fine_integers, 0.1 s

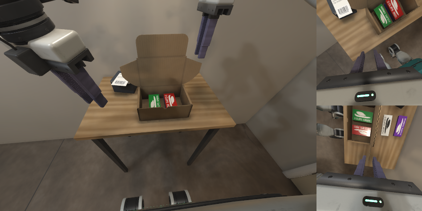R 560 -214 228, 0 0 -100, 100 -1 0, 26. L 381 145 181, 15 -9 -98, -44 -90 2, 36. Base. Head -6 47. Camera 150 -8 385, 68 -7 -73, -10 -99 0
56029,-21367,22763,22329,22098,-1,2641,38116,14481,18110,29975,-6891,2560,3559,0,0,0,-1028,8130

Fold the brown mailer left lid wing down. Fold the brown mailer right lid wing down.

56017,-21342,22782,22336,22099,-3,2641,40808,13959,20009,28501,-10757,2416,2644,18,0,0,-1028,8131
